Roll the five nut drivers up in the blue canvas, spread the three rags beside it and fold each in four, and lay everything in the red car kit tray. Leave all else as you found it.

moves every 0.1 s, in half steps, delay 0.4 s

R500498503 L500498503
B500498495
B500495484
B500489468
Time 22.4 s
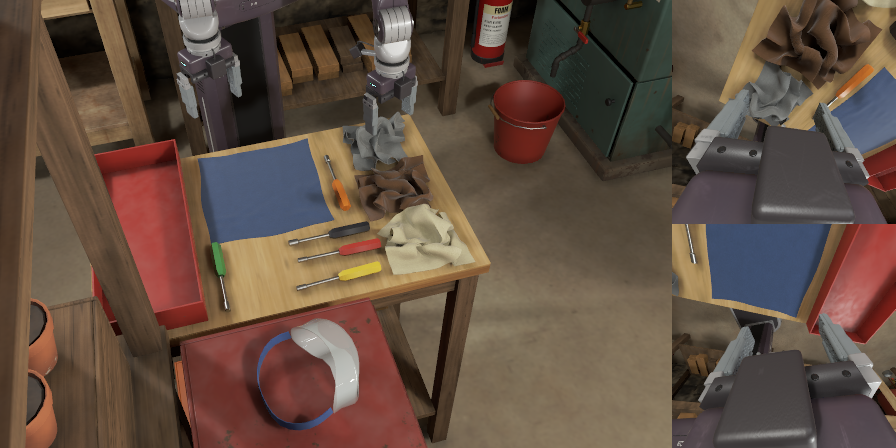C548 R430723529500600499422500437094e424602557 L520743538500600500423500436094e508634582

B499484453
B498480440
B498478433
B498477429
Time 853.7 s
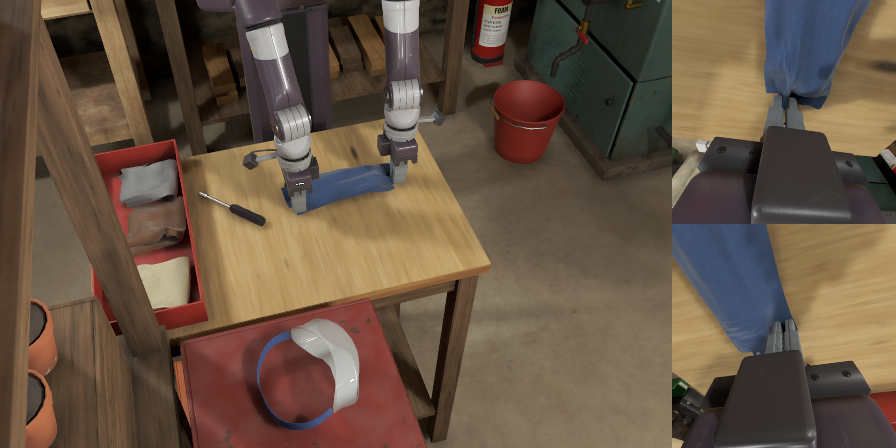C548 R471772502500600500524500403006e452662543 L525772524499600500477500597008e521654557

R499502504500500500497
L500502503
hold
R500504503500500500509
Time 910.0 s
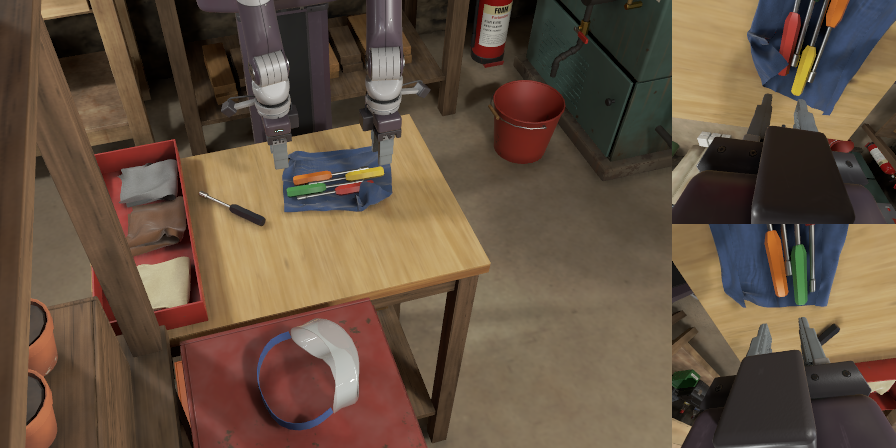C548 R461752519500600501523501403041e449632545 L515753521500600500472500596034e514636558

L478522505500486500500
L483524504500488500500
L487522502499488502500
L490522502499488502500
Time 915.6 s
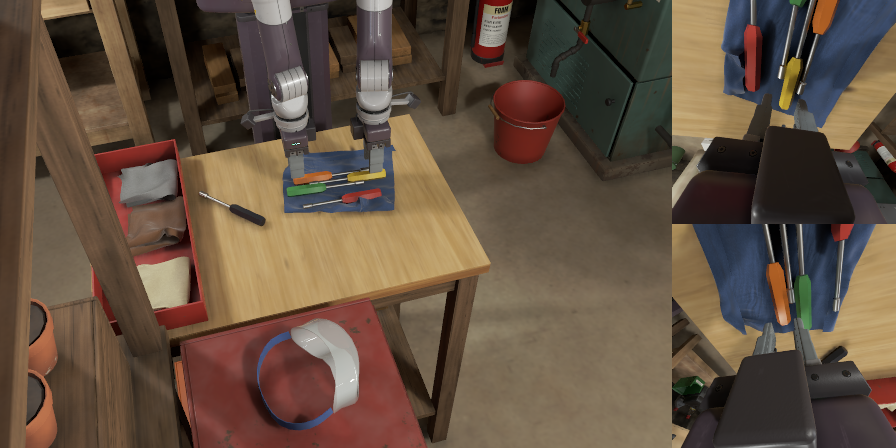C548 R470763521500600501520501402028e456641545 L511761524500600500479500598034e511642556

hold
hold
hold
R500500503
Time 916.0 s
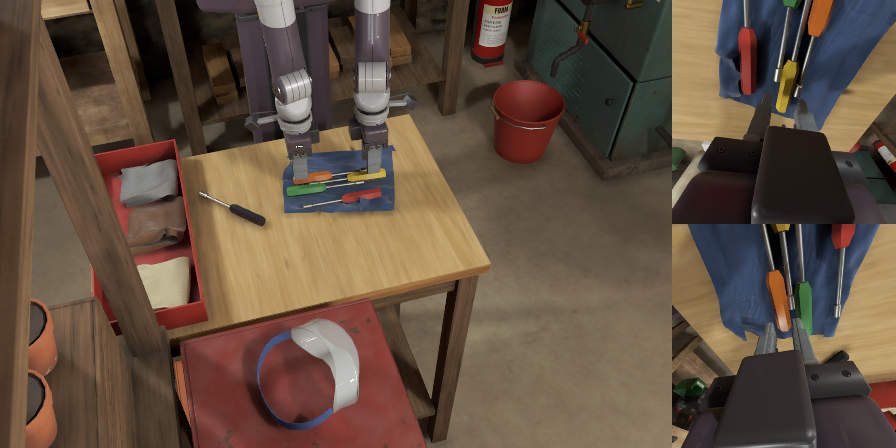C548 R471764521500600501519501402025e458643545 L510762525500600501480500598034e510643556

R500504503
R499508504
R497510503
R497510503
R499510504
R500510503
R499510502
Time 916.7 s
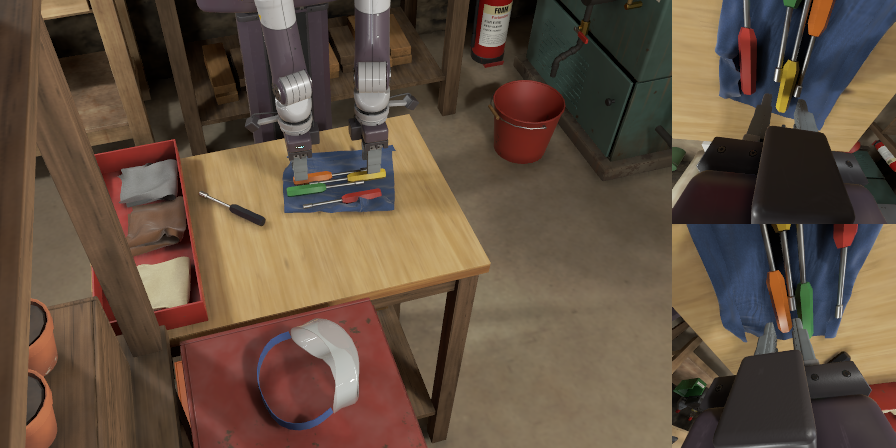C548 R471765521500600501519501402025e458644545 L510762525500600501480500598034e510643556

R499510502
R499510502
R500508503
R500506503
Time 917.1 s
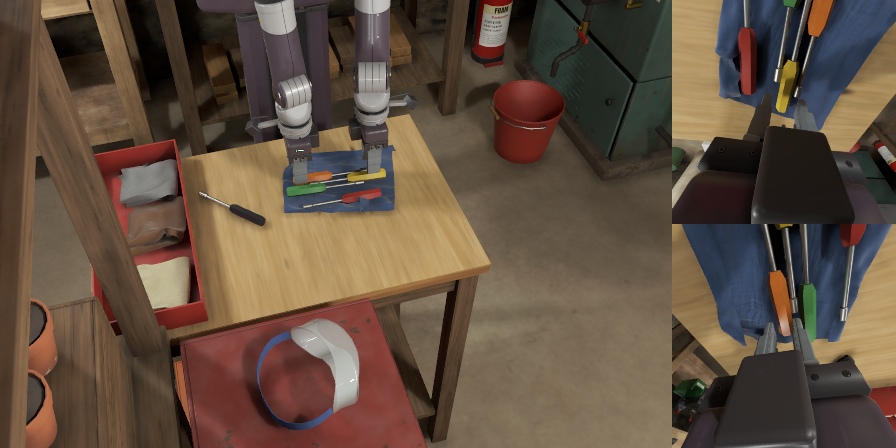C548 R471768521500600501519501402025e458646544 L510762525500600501480500598034e510643556

R500506500
R500504500
hold
hold
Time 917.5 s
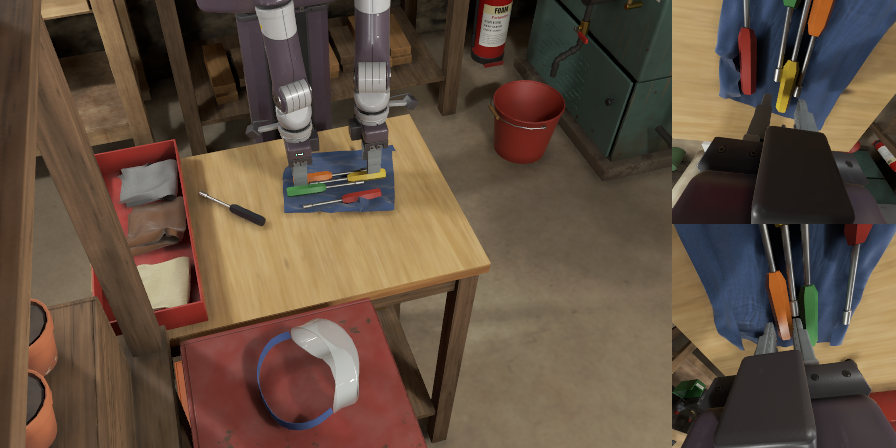C548 R471770521500600501519501402025e458648544 L510762525500600501480500598034e510643556

R499498504500500500475
hold
R499498502
hold
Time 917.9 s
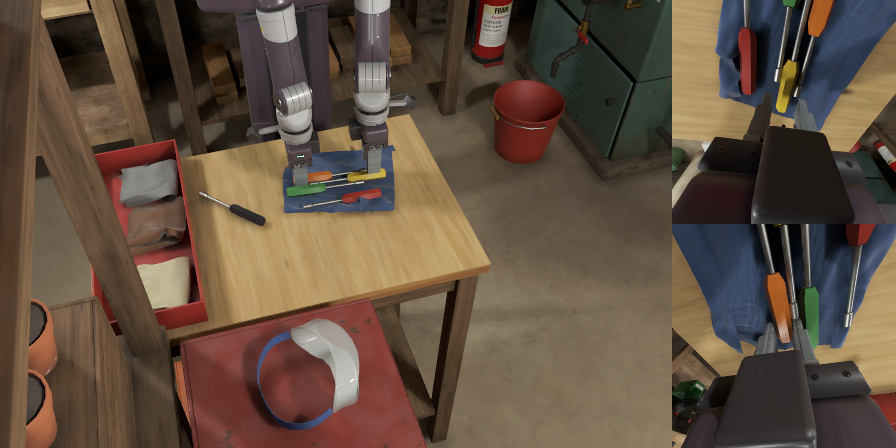C548 R471771521500600501519501402025e458649544 L510762525500600501480500598034e510643556

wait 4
R497492503
R495486503
R493482502
R490480502
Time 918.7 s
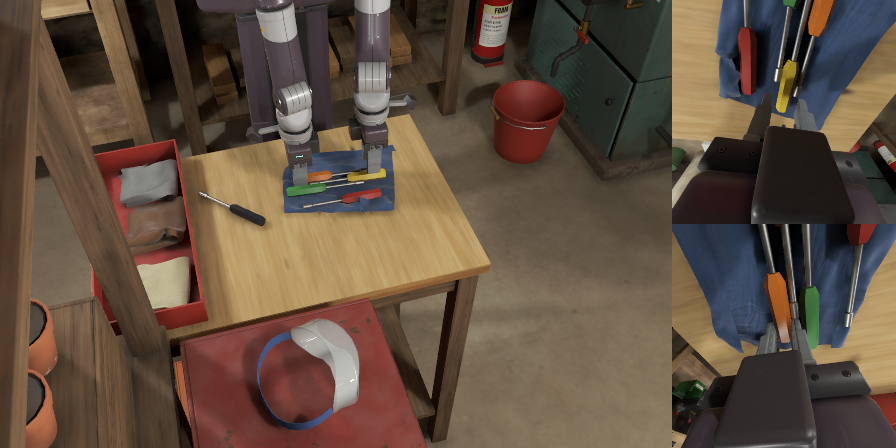C548 R471771521500600501519501402021e458649543 L510762525500600501480500598034e510643556

R483482504
R478484505500504500500 L499500502
R471486504500506500500 L497504500
R467488501500508500500 L496506502500500500497
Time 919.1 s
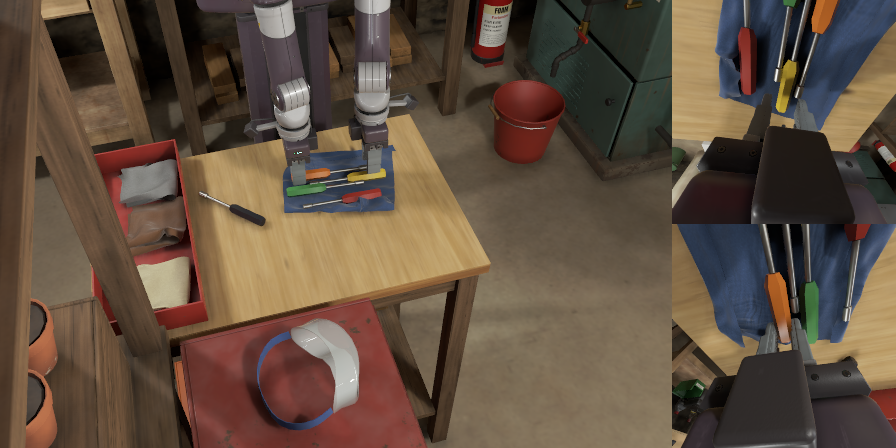C548 R470769521500600501519501402021e458647544 L510762525500600501480500598034e510643556

R470490501500508500500 L496506502
R477492502 L496504502
R487496502499502502500 L499502502
R496498502
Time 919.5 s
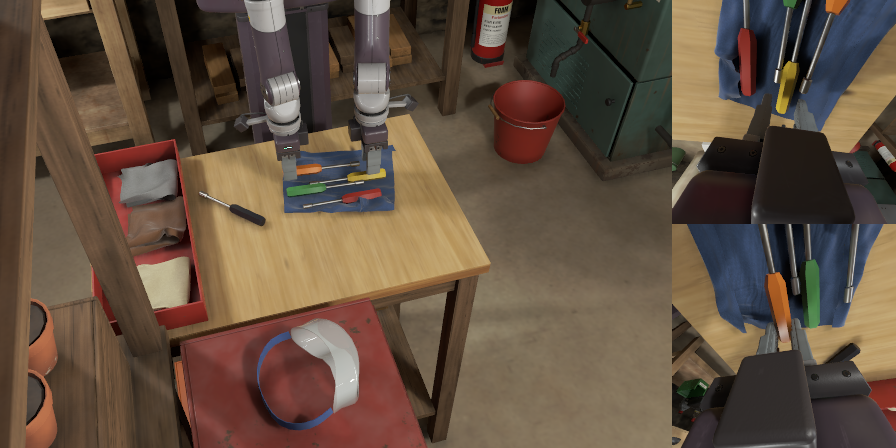C548 R464766522500600501516501401021e454643543 L510763525500600501480499598034e510643556

hold
hold
hold
hold
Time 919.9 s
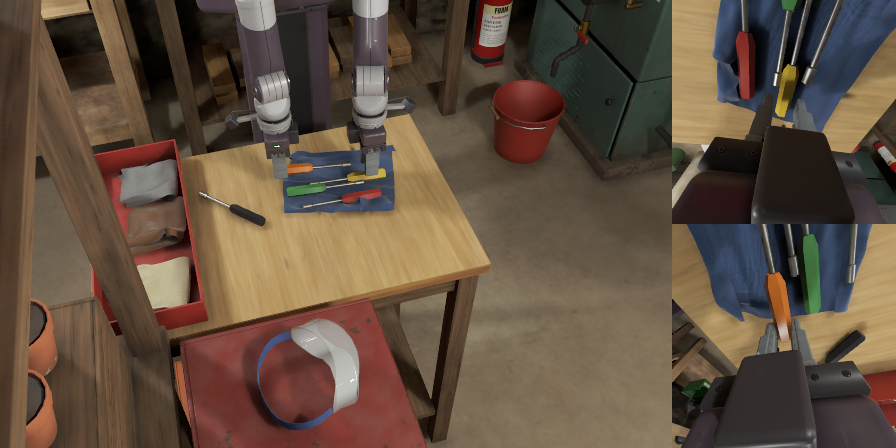C548 R460765522500600500512500401021e451642542 L509764525500600501480499598031e509645556

L500500503
L500504503
L500508503
L499510502
L499510502
L500510503
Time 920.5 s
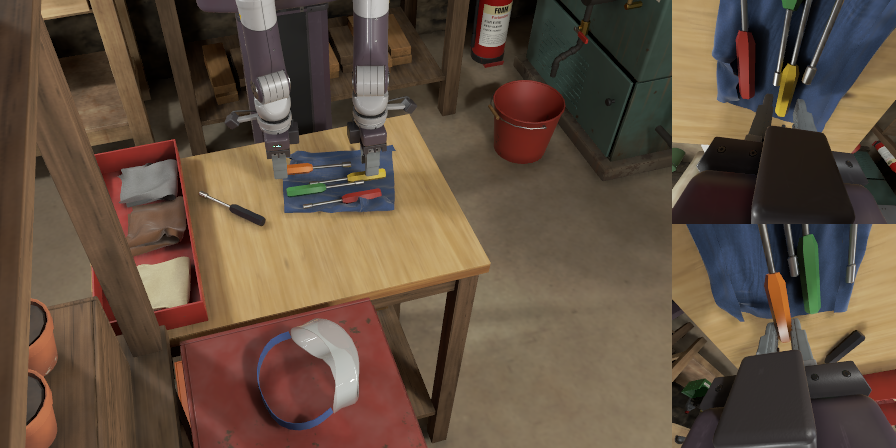C548 R460765522500600500512500401021e451642542 L509764525500600501480499598031e510645556

L500510503
L500508500
L500508500
L500510503
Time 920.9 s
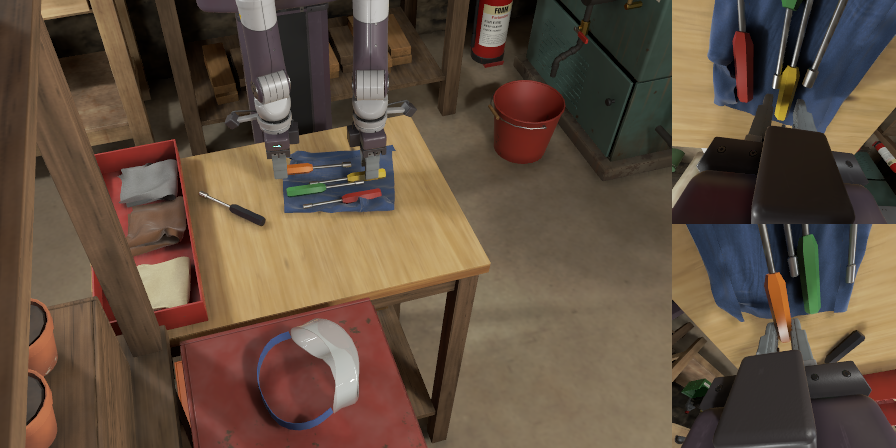C548 R460765522500600500512500401021e451642542 L509767525500600501480499598031e509647555

L500510503
L499508502497502500500
L499508502
L500506503500500500500
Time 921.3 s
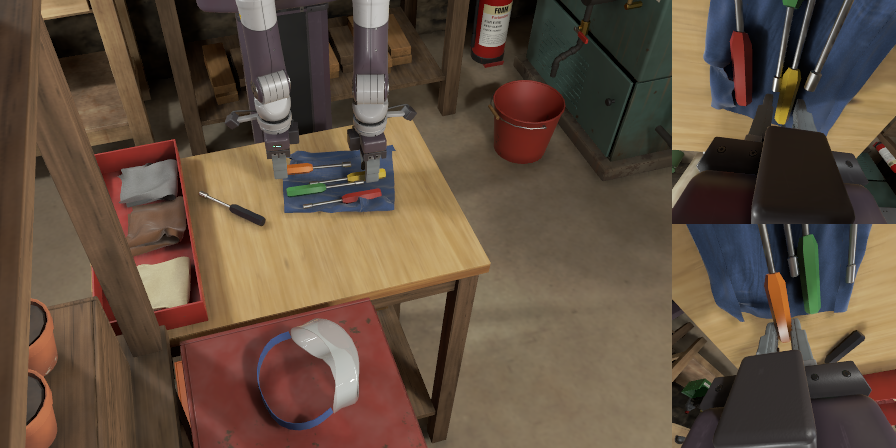C548 R460765522500600500512500401021e451642542 L509769525500600501480499598031e510649555

hold
hold
L499498502500500500469
hold
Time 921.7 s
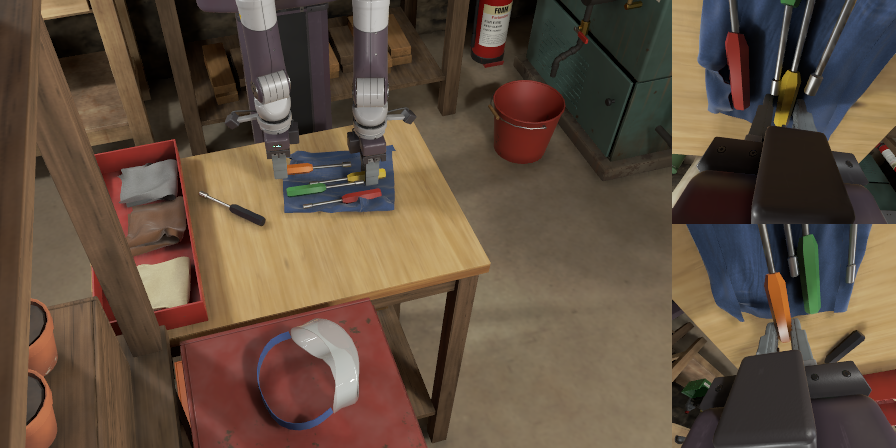C548 R460765522500600500512500401021e451642542 L509771525500600500481500598031e509651555

hold
hold
hold
hold
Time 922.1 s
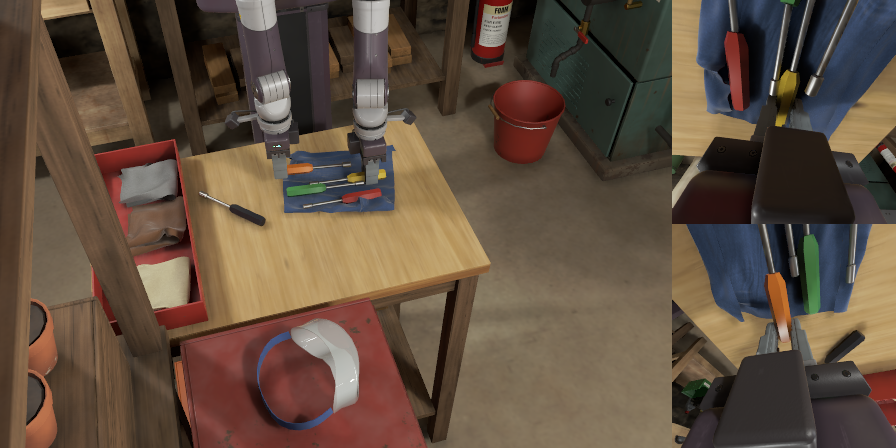C548 R460765522500600500512500401021e451642542 L509772525500600500481500598022e510651554

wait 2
L502492501
L503486503
L504480501
L507476501
L514474499500502500500
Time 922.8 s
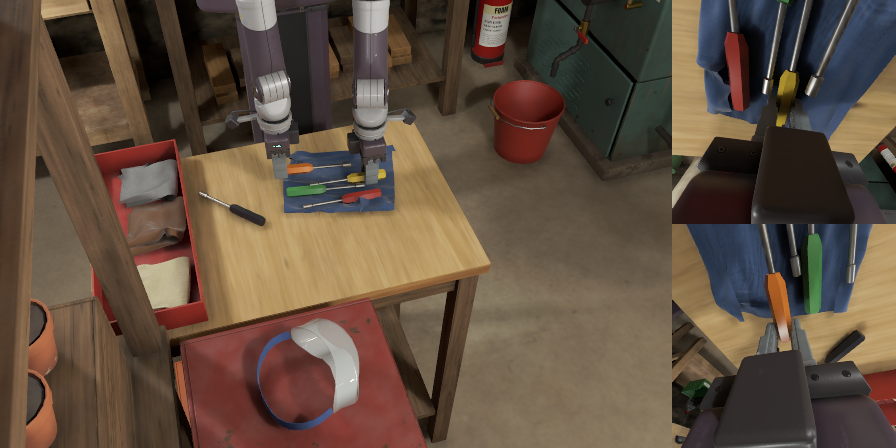C548 R460765522500600500512500401021e451642542 L509772525500600500481500598021e509651554

L520474498500504500500
R502498501500502500500 L529470493500508500500
R503498503 L539470491500510500500
R505498504500502500500 L542474491500510500500
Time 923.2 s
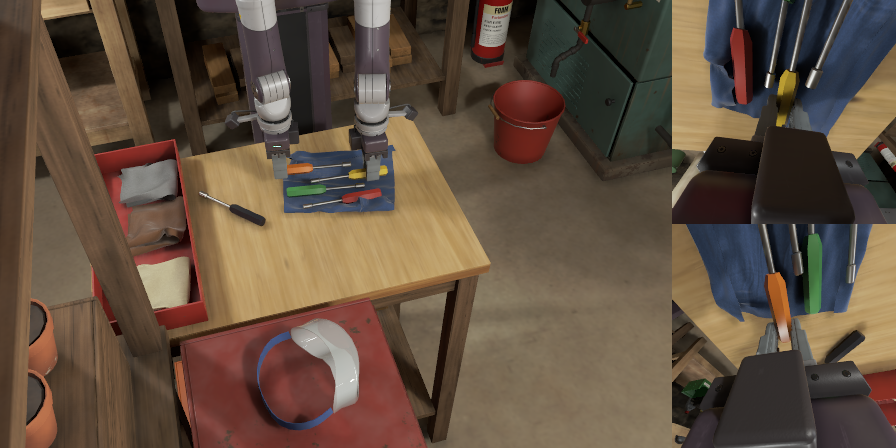C548 R460765522500600500512500401021e451642542 L510768525500600500481500598021e510648555

R505498504 L541478492500510500500
R510498503500504500500 L541480492498510499500
R519500503501508498500 L541482492498512499500
R526502504501510498500 L541484492500512500500
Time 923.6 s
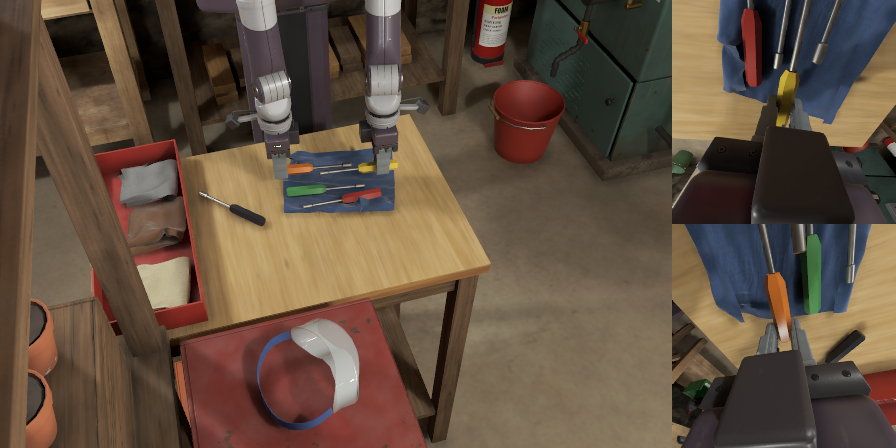C548 R461765522500600500511500401021e452642543 L517762523500600500486500599021e515644556

R531504503500510500500 L539486491500510500500
R531504503500508500500 L532490493500508500500
R527504505500508500500 L522492495500506500500
R521506502 L510496501
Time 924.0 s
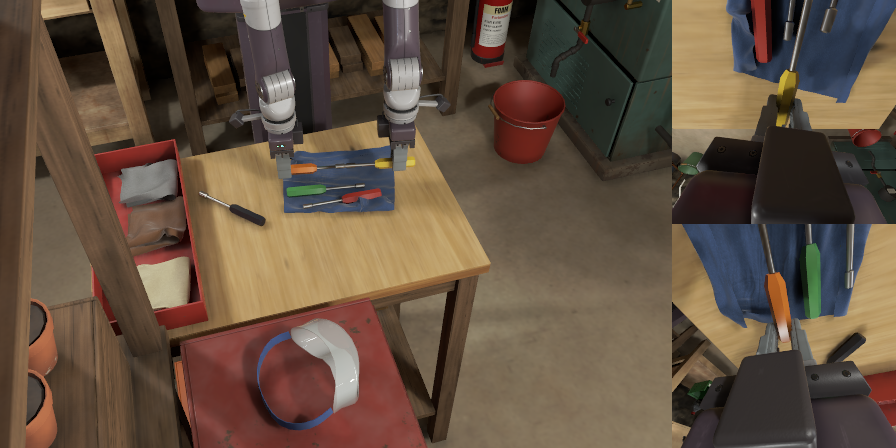C548 R463765522500600501508501400021e453642543 L526758521500600500494500600021e521642557

R517508501 L503498503
R514510502498502499500 L502498501
R513510500
R510508501500502500500
